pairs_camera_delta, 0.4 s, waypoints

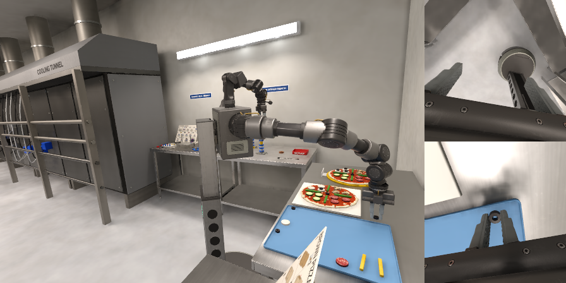R 728 330 967, 9 98 20, 82 4 -56, 19. L 404 -173 1763, 8 98 20, 10 19 -98, 110. Base. Camera 624, -8 -98 -20

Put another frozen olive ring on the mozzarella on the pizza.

R: position x=-26 y=-72 z=+143 grip=-2 | L: position x=+0 y=+0 z=+0 | base forward=+0 left=+0 turn_left=+0.0
